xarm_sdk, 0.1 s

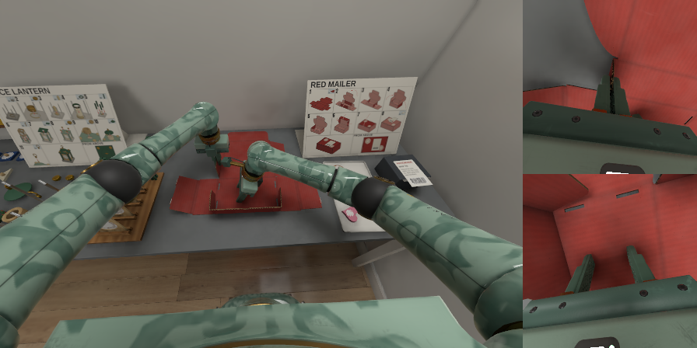R 488 58 18, 0 38 -93, 100 0 0, 51. L 612 143 51, -1 0 -100, 0 -100 0, 3. Base. Head -3 53. Camera 155 -5 572, 60 -3 -80, -5 -100 0
right.set_servo_cartesian([487.8, 57.6, 17.5, 179.9, -22.3, 89.8])
right.set_gripper_position(395)
left.set_servo_cartesian([612.3, 143.4, 51.1, -179.9, 0.3, -0.3])
left.set_gripper_position(24)
base.move(0.0, 0.0, 0.0)
head.move(-3.0, 53.3)

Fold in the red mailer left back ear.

right.set_servo_cartesian([486.9, 58.7, 9.1, 180.1, -22.2, 89.9])
left.set_servo_cartesian([613.8, 145.1, 49.6, -179.3, 0.3, -0.2])
left.set_gripper_position(70)
